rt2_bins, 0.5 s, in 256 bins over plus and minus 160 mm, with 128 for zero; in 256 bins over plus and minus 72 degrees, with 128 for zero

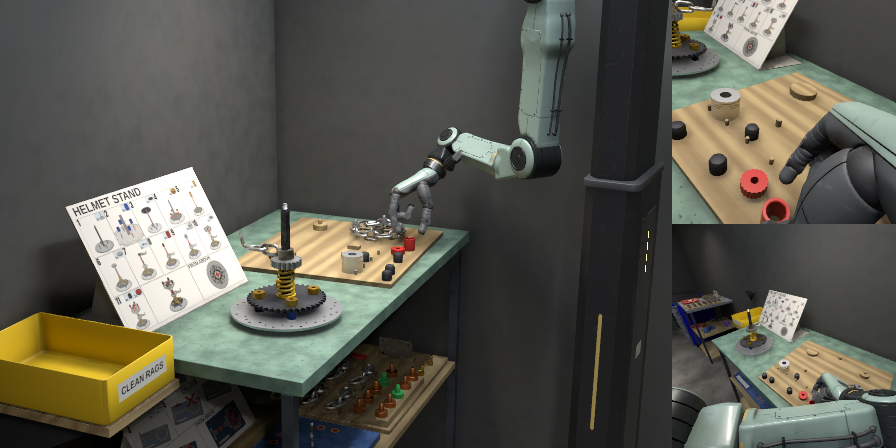R 418 -26 71, -21 38 -90, 83 56 4, 25, tips 19 25 149, 20 87 150, 8 52 90, -13 48 80. Camera -607 2163 763, 48 -84 -27, -87 -49 0

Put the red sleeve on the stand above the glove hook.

0 129 128 103 127 128 128 231 128 134 128 129 122 128 128 128 128 128 128 128
